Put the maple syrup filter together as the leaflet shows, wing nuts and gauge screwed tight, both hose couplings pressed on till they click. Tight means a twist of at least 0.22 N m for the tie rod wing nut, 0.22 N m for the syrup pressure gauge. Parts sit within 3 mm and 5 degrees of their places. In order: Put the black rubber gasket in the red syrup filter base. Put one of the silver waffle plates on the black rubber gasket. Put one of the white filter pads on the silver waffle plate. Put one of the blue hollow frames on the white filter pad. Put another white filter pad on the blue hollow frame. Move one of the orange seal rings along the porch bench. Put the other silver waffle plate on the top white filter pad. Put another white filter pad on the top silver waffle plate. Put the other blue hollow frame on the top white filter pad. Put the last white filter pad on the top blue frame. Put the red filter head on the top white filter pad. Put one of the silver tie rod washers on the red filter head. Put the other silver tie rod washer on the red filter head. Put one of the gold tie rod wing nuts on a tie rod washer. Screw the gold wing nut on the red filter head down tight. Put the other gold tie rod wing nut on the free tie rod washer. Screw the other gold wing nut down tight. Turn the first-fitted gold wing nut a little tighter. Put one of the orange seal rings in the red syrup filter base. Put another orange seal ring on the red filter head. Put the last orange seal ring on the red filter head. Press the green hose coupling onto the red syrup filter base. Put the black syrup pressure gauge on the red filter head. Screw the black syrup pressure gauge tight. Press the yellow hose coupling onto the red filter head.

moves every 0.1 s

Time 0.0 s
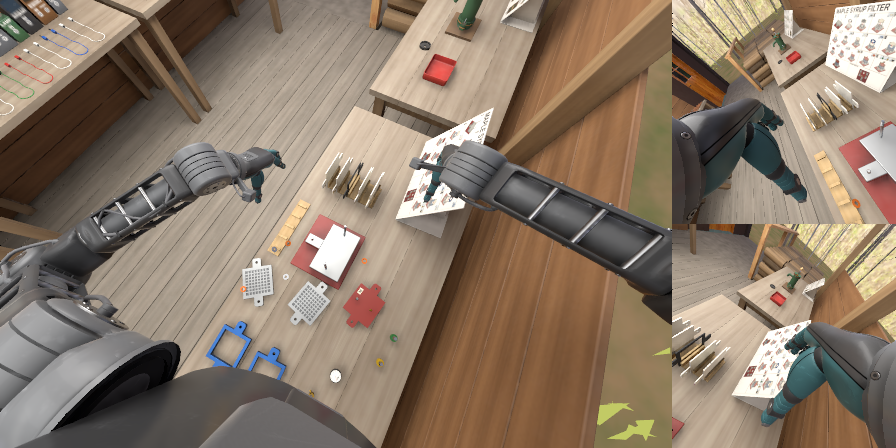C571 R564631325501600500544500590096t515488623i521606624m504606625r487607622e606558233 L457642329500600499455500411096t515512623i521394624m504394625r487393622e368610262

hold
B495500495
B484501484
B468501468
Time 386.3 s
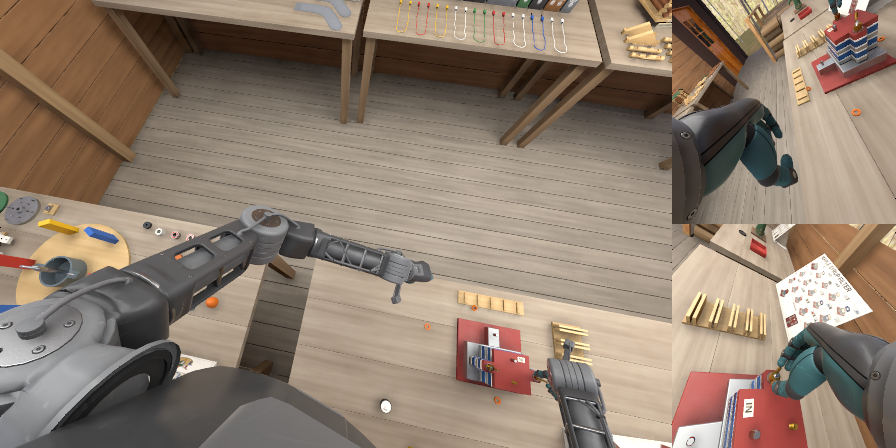C570 R655708197499600500580501440024t515527624i522565624m506567625r490540566e595616143 L563711271500600500400500493018t517476607i517430608m506457574r490460566e458625285

Rt500501500i501501501
R501499500i501501501
hold
hold
hold
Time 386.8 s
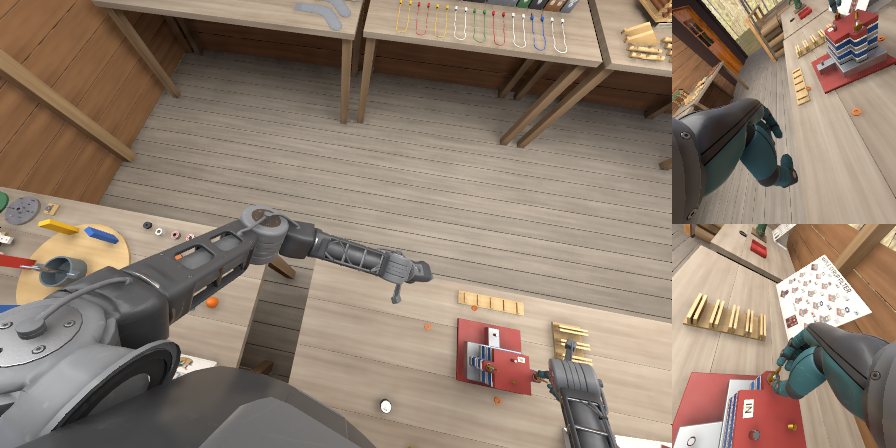C570 R655708197499600500580501440024t515528624i523566625m506567625r490540566e595615143 L563711271500600500400500493018t517476607i517430608m506457574r490460566e458625285

R500500500500491499500t500502500i500499500m500499500
R500500500500482499500t501507498i500497499m500496499r500500499
R500501499500475500500t500503500i500499500m500498500r500500501
R500501500501472500500t501507498i500497499m500497499r500500499e509474486
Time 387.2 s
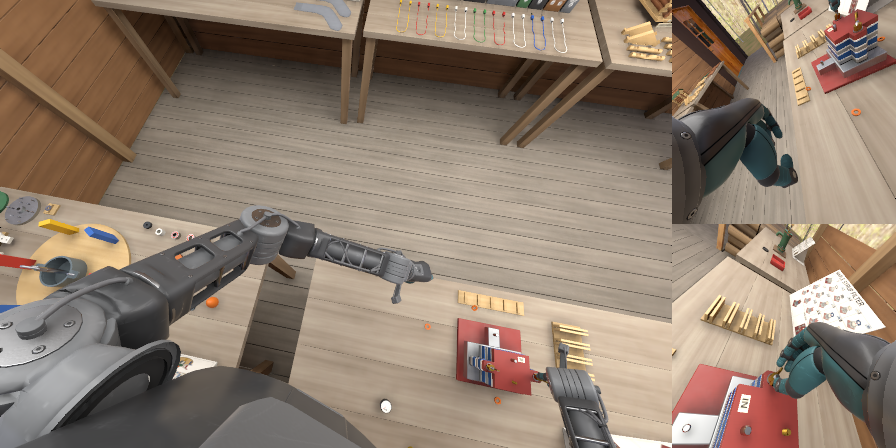C570 R655708197500600499591500459017t515532623i523564625m506564625r490540566e597611139 L563711271500600500400500493018t517476607i517430608m506457574r490460566e458625285

R500500500501469499500t500499500i500501500m500499500r500500501
R500500500500469499500t500505499i500497500m500497499r500500498
R500501500500469500500t499498501i500501501m500500501r500500501
R500500500501469500500t500504499i500498499m500498499r500500499
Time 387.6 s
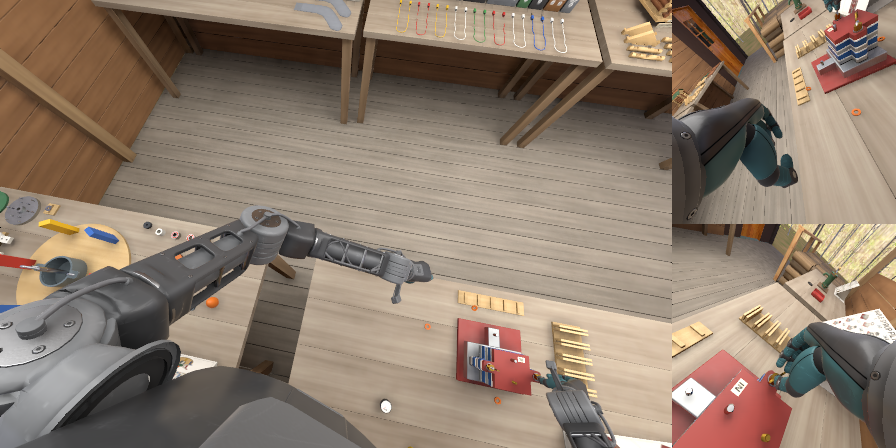C570 R655708197500600499600500503013t515535623i523563625m506562625r490540565e601600135 L563712271500600500400500493018t517476607i517430608m506457574r490460566e458625285

R501500499501469500500t500496501i501500500m500501500r500500501e511475499
R500500499501471500500
R501500500500476500500m500501501
R500501499500483500500
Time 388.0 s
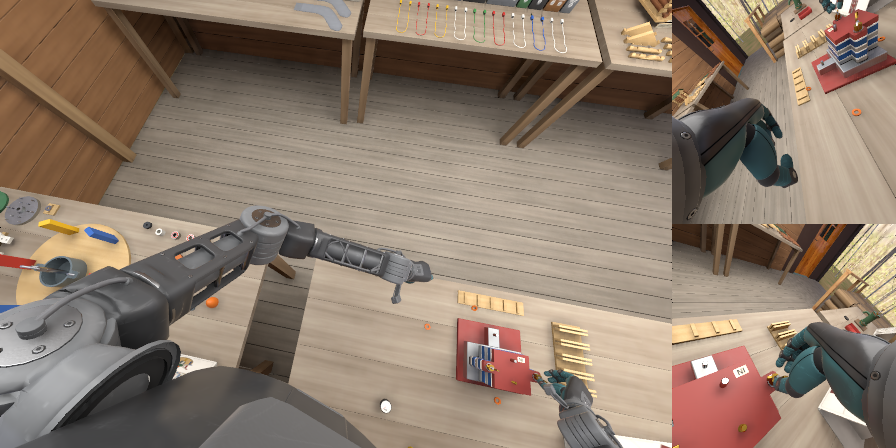C570 R655708197500600500590500543016t515532624i524563625m506563625r490540566e604591135 L563712271500600500400500493018t517476607i517430608m506457574r490460566e458625285

R500500500501491500500
R500500500500496500500
hold
hold
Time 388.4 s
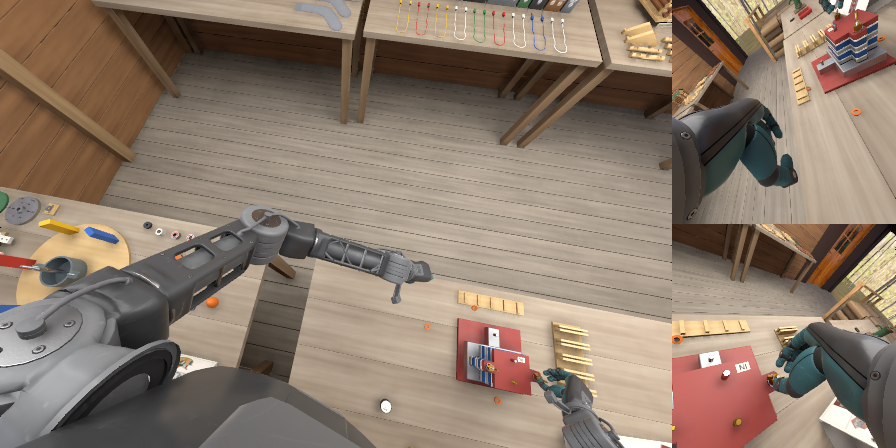C570 R655708197500600500586500551017t515531624i524563625m506563625r490540566e605591135 L563712271500600500400500493018t517476607i517430608m506457574r490460566e458625285

hold
hold
hold
R499504500501496500500
R499508500501493500500
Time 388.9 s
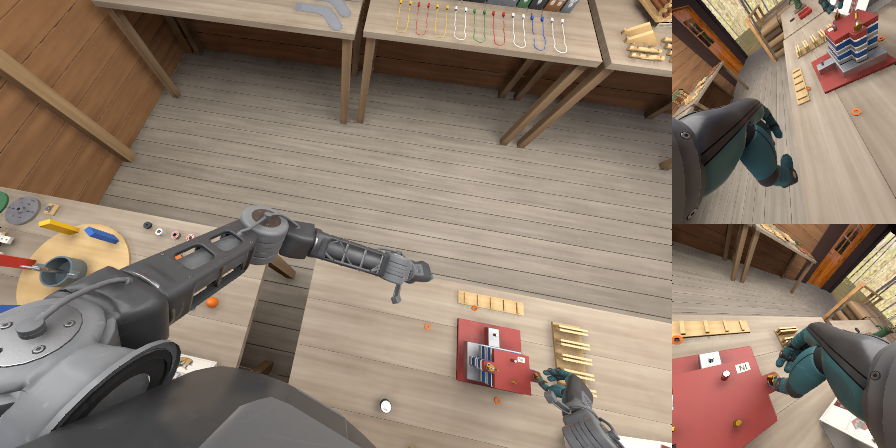C570 R655709197500600500585500553017t515531624i524563625m506563625r490540566e605591135 L563712271500600500400500493018t517476607i517430608m506457574r490460566e458625285

R498510500500494500500
R499510500500500500500
R500507500500512500500
R501503500500524500500
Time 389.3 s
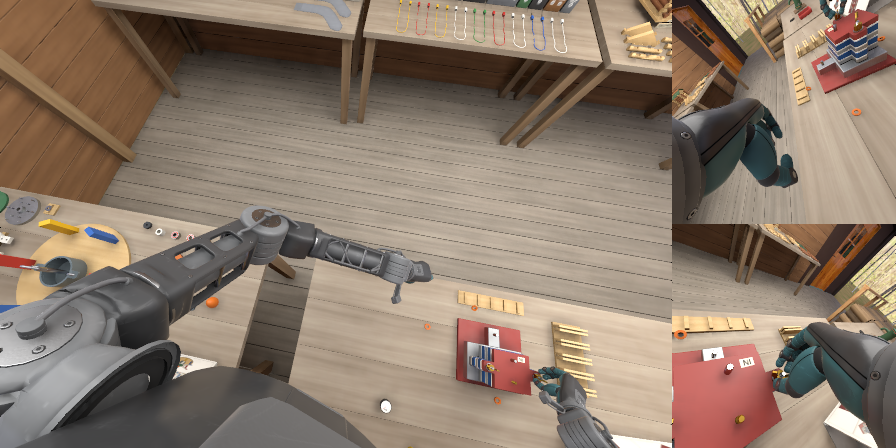C570 R655713197500600500586500551017t515531624i524563625m506563625r490540566e603596135 L563712271500600500400500493018t517476607i517430608m506457574r490460566e458625285

R501500502500530500500e494514501
R501500501500531500500
R501500501499531500500
R500500500499531500500
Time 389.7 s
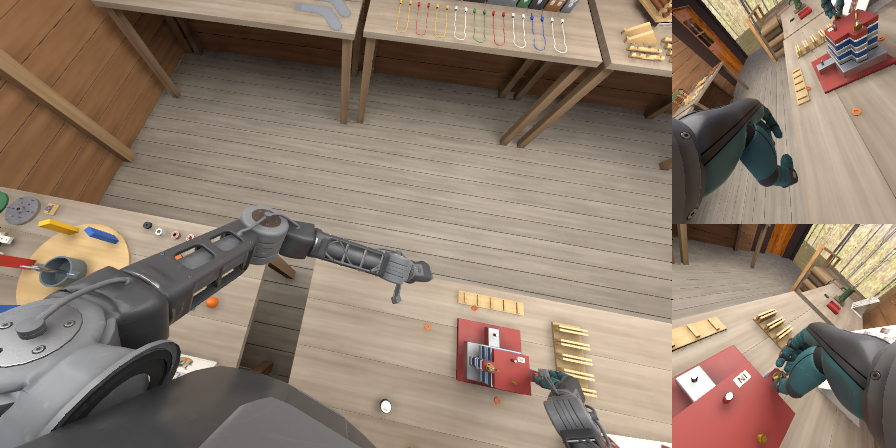C570 R656713197501600500600499509018t515530624i524563625m506564626r490540566e599603136 L563712271500600500400500493018t517476607i517430608m506457574r490460566e458625285

R501500500500531500500
R501501499500531500500e491524512
R501501498500532501500t505502500m499496499
R500501498499532501500t508503500
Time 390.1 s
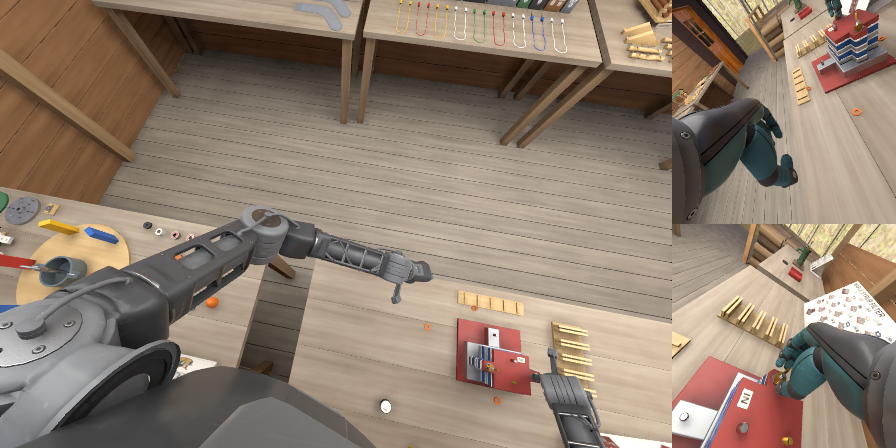C570 R656713197500600500593500464023t510528624i524563625m507568627r490540566e595613140 L563712271500600500400500493018t517476607i517430608m506457574r490460566e458625285

R501500502500531500500t508505500m499493497
R502499503500531500500t508505500m500494498
R504499503500531499500t510504500i499500500m500499499
R504499503500532499500t513504500m500502501
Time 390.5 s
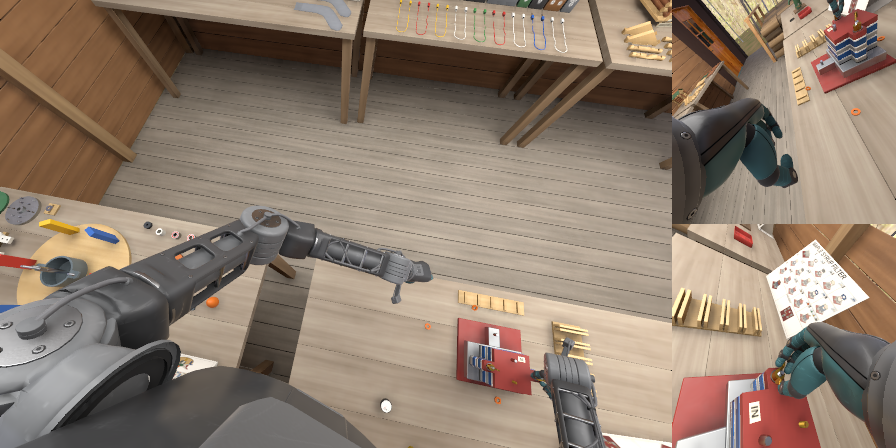C570 R655713196500600500568500427016t505530624i525563625m506560624r490540566e592623149 L563712271500600500400500493018t517476607i517430608m506457574r490460566e458625285

R504499502500532499500t515504500e499515529
R504499500500532500500t520503501i498499500
R504499499500533500500t523502502
R506498502500533499500t523503502i497496499
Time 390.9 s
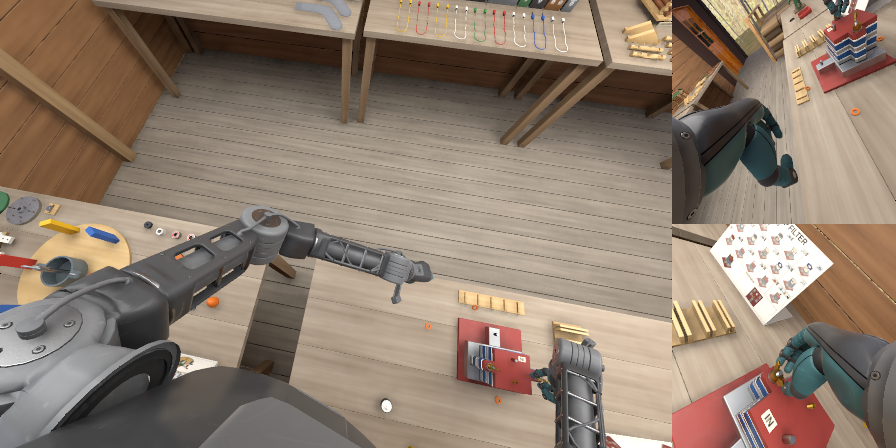C570 R654713196499600500530500405016t502532622i524564626m506563625r490540566e591628159 L563712271500600500400500493018t517476607i517430608m506457574r490460566e458625285

R509498503500533499500t523503501
R510497500499533499500t525505499i500499500
R503499499500532500500t503500500
R501500500500531500500t493497501
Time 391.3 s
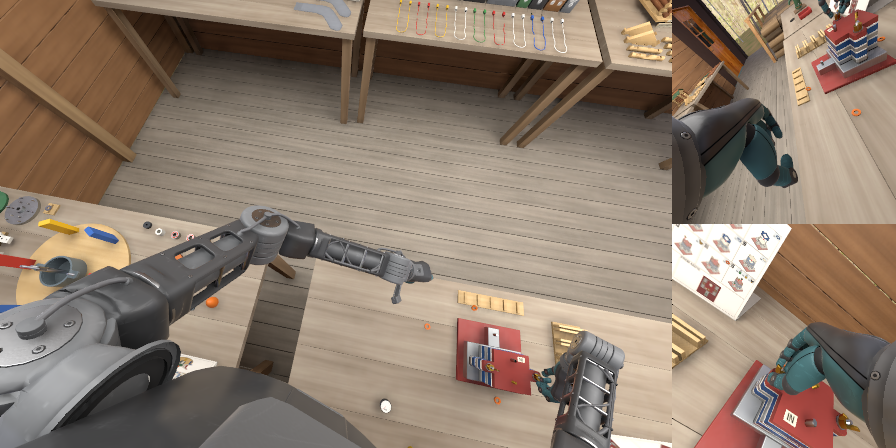C570 R656713196500600501483501401014t527534623i523563626m506563625r490540566e592630173 L563711271500600500400500493018t517476607i517430608m506457574r490460566e458625285

R501499499500531500500t489497501i501499500
R501499498499531500500t492498500
R500500499499531500500i500501500
R499500500500529500500
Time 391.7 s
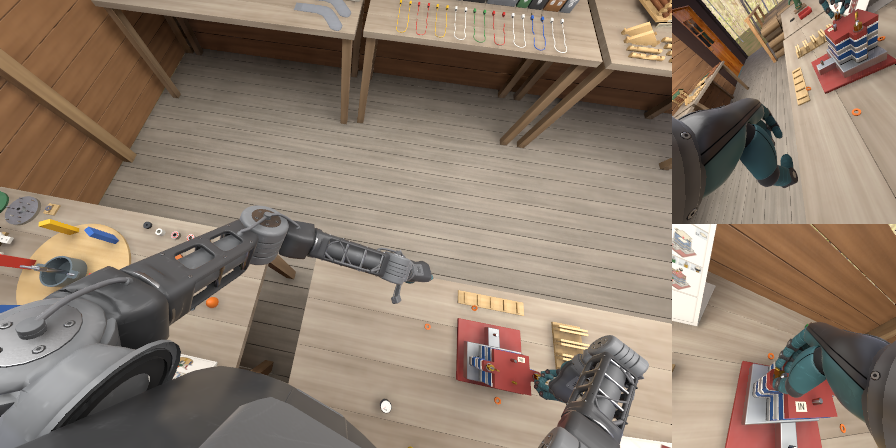C570 R656713196500600500446500416016t516531624i524562626m506563625r490540566e597627184 L563712271500600500400500493018t517476607i517430608m506457574r490460566e458625285

R499500499500518500500
R500500499
R500500500500501500500
hold
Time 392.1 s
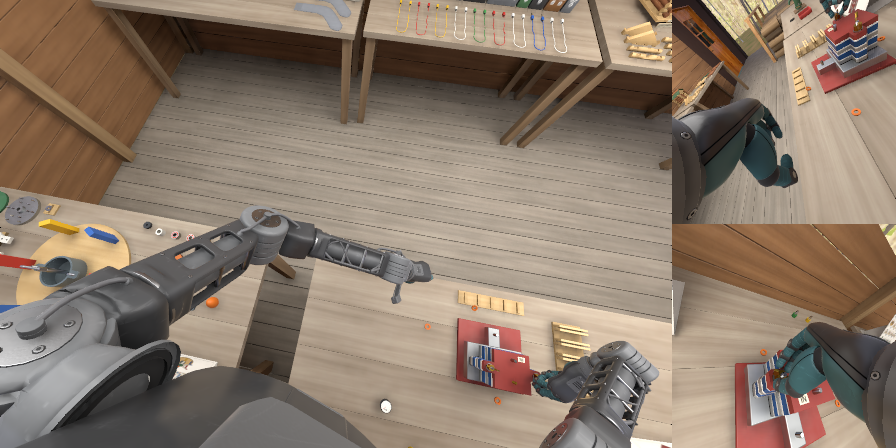C570 R656713196500600500429500430017t515531624i523563625m506563625r490540566e599624188 L563712271500600500400500493018t517476607i517430608m506457574r490460566e458625285

R500500499500498500500t500496500i500503500m500503500
R501500500500488500500
R501500500500478500500
R500498500500476500500
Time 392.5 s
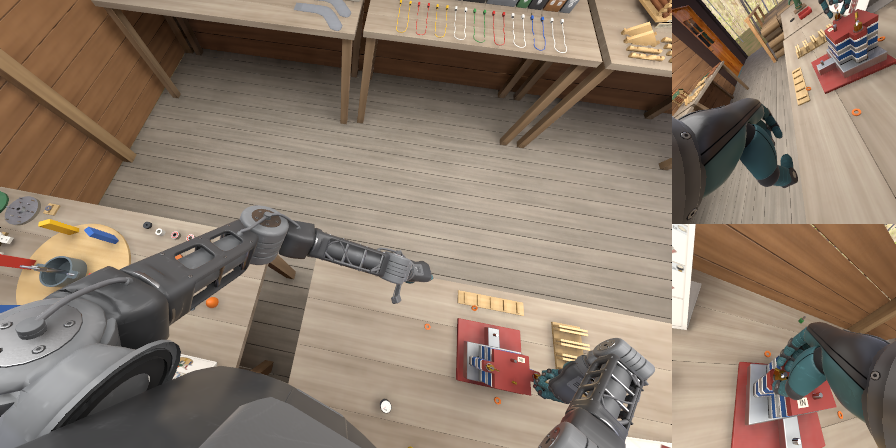C570 R657713196500600500441500419023t515527624i523566625m506566625r490540566e597627184 L563712271500600500400500493018t517476607i517430608m506457574r490460566e458625285

R500496500500480500500e493507479
R500491501500488499500
R500487500
R500489500
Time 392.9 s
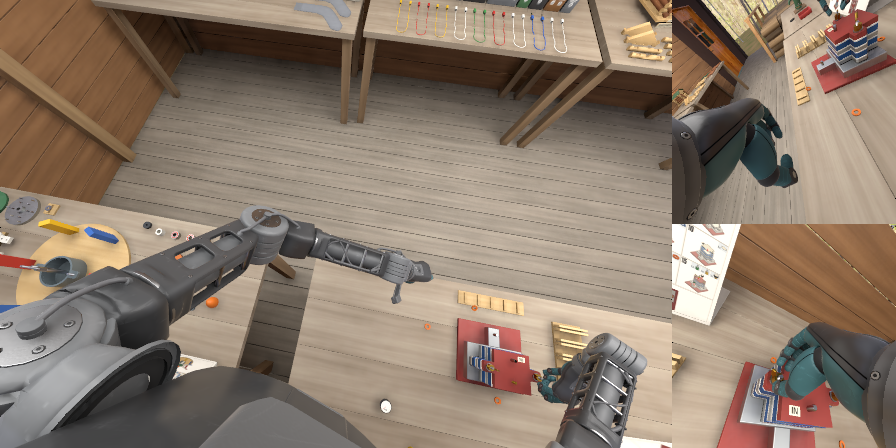C570 R656709196501600500458500409024t515527624i523566625m506566625r490540566e594629177 L563711271500600500400500493018t517476607i517430608m506457574r490460566e458625285

hold
R500498500
hold
hold
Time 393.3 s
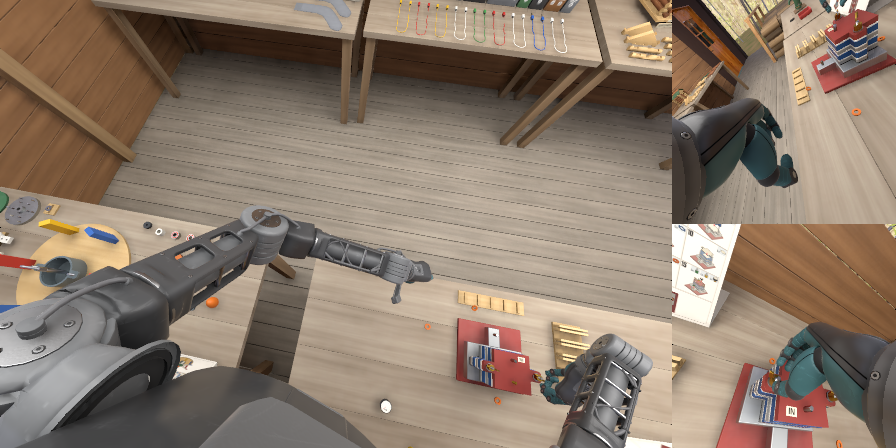C570 R656708196501600500458501409024t515527624i523566625m506566625r490540566e594629176 L563711271500600500400500493018t517476607i517430608m506457574r490460566e458625285

hold
R500500500500492500500t500503500i500499500m500499500
R500501500500482500500t500508499i500496499m500496499r500500499
R499501500500475500500t500503500i500498500m500499500r500499500
